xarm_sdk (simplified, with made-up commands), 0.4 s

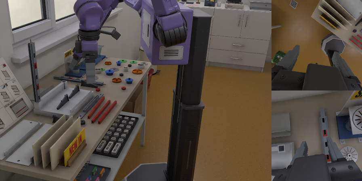R 500 -397 884, 47 -17 -86, -35 -94 0, 56. L 394 434 1146, 0 0 -100, 0 -100 0, 94. Base. Camera 390 1398 1521, -14 -90 -41, -99 14 3
right.set_servo_cartesian([499.7, -397.4, 884.3, 180.0, -30.2, -20.2])
right.set_gripper_position(505)
left.set_servo_cartesian([393.8, 434.1, 1146.3, -179.9, 0.0, 0.0])
left.set_gripper_position(850)
base.move(0.0, 0.0, 0.0)

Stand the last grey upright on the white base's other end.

right.set_servo_cartesian([500.8, -394.9, 884.6, 179.8, -30.2, -20.1])
left.set_servo_cartesian([392.3, 436.1, 1145.1, -180.0, 0.0, 0.0])
base.move(0.4, 0.0, -3.1)
